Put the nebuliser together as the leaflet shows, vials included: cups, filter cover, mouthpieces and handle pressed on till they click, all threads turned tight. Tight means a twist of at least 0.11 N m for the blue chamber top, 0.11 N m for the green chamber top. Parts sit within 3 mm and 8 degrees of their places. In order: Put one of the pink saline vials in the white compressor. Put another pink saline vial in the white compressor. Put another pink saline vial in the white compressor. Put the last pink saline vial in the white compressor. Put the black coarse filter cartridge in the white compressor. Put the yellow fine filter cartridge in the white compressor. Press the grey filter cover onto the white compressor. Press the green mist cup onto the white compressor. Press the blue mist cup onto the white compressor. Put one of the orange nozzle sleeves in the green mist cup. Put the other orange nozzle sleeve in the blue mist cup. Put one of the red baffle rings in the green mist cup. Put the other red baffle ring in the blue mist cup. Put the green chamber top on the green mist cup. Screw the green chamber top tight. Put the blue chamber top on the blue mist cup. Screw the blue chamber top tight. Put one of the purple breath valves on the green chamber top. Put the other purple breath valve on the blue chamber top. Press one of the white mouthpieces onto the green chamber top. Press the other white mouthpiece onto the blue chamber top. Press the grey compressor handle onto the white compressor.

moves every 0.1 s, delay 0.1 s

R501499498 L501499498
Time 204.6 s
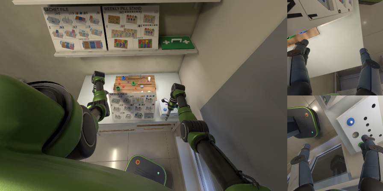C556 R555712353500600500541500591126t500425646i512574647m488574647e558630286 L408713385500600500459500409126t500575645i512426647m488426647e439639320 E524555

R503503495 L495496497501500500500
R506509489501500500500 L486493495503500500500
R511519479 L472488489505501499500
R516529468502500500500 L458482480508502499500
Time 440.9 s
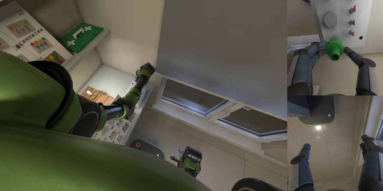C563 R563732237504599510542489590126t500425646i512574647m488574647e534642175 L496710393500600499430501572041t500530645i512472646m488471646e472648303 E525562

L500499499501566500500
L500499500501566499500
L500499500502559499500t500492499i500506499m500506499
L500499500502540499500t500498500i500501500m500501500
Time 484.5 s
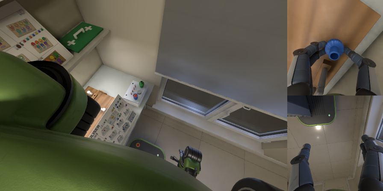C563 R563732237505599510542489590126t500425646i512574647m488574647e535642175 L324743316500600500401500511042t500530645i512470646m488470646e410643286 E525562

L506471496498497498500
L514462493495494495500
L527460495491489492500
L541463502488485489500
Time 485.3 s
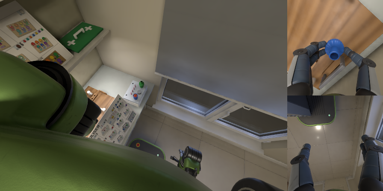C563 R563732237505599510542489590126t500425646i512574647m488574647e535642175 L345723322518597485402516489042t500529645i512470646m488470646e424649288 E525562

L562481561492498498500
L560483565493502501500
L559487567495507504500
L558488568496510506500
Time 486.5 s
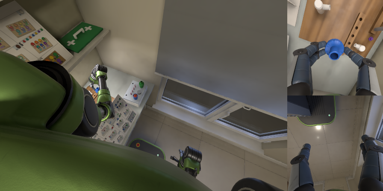C563 R563732237505599510542489590126t500425646i512574647m488574647e535642175 L406711378488597479402492518042t500529645i512470646m488470646e448650303 E525562

L584480512509507504500
L585479503509506502500
L585479494509505500500
L584479487508504498500
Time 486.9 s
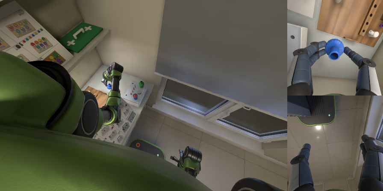C563 R563732237505599510542489590126t500425646i512574647m488574647e535642175 L433704382483598490404486525042t500529645i512470646m488470646e456652297 E525562

L583481480507505495500
L581482475506505493500
L578486470505506491500
L574490467503507490500
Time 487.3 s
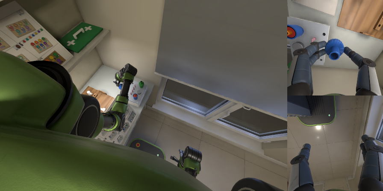C563 R563732237505599510542489590126t500425646i512574647m488574647e534642175 L460698375488599499405489529042t500529645i512470646m488470646e461654288 E525562

L566496467502507490500
L556502469500507491500
L541510475500505493500
L527517482499504495500
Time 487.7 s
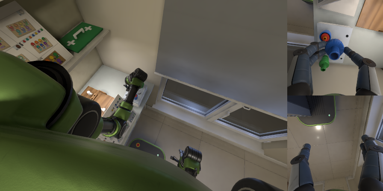C563 R563732237504599510542489590126t500425646i512574647m488574647e534642175 L479699366497600501407497536042t500529645i512470646m488470646e461656281 E525562

L515520489
L507519494
L502513497
L500507498500500499500
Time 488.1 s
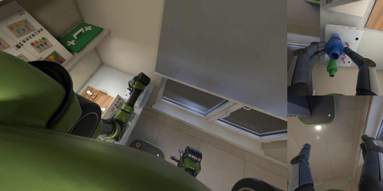C563 R563732237504599510542489590126t500425646i512574647m488574647e534642175 L483705363499600500408499538042t500529645i512470646m488470646e461656279 E525562

hold
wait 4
L499500500
hold
L499500499
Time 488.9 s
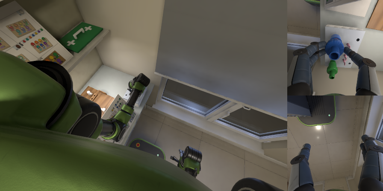C563 R563732237504599510542489590126t500425646i512574647m488574647e534642175 L483705363500600500407500538042t500529645i512470646m488470646e461656279 E525562

hold
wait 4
L499500499499500500500
L498502499498500500500
L497504499
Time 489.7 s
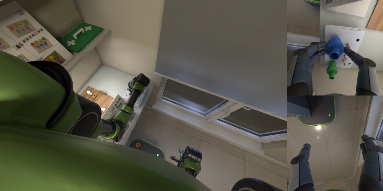C563 R563732237504599510542489590126t500425646i512574647m488574647e534642175 L483706363500600500407500538042t500529645i512470646m488470646e461656279 E525562

L497505499498500499500
L498506499
L499506499
L500507499500500500500
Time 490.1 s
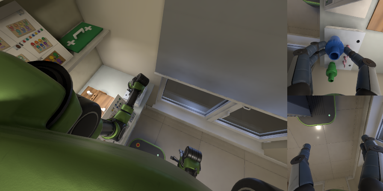C563 R563732237504599510542489590126t500425646i512574647m488574647e534642175 L482708363501600498408502538042t500529645i512470646m488470646e461656279 E525562

L500507499
L500506499
L500505499
L500504499
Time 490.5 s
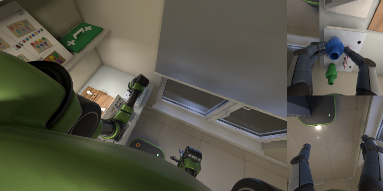C563 R563732237504599510542489590126t500425646i512574647m488574647e534642175 L482710362501600498407501538042t500529645i512470646m488470646e461656279 E525562

L500504499
hold
hold
hold
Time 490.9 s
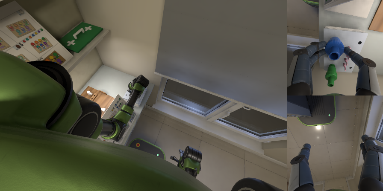C563 R563732237504599510542489590126t500425646i512574647m488574647e534642175 L482711362501600498408501538042t500530645i512470646m488470646e461656279 E525562

L500500499501500500500t500493499i500507499m500505500
L500500498503504500500t500488497i500511497m500509499
L501500498503523500500t500486497i500512497m500510499
L501500498502545500500
L500500498501562500500t500488497i500510498m500508499
